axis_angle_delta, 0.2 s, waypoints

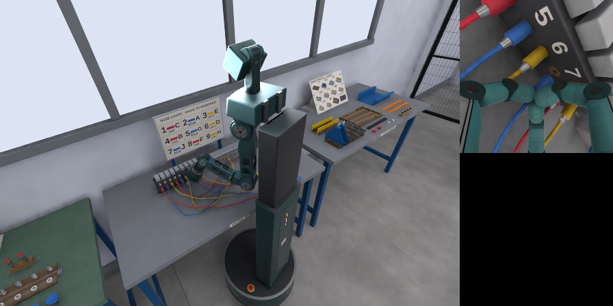R 440 113 46, 62 -19 -76, 11 -94 32, 3, tips 0 -11 137, 6 4 133, -9 5 138. Base. Camera -491 653 1030, 57 -55 -62, -73 -68 -8

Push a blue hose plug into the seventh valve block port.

position: 0.8 -0.2 -0.1; rotation: -0.03 1.00 0.00 0.7; gripper: 0.0; thumb: 0.0 0.6 -0.3; index: 0.0 0.0 0.0; middle: 0.6 -0.4 -0.5
base: 0.0 0.0 -0.1
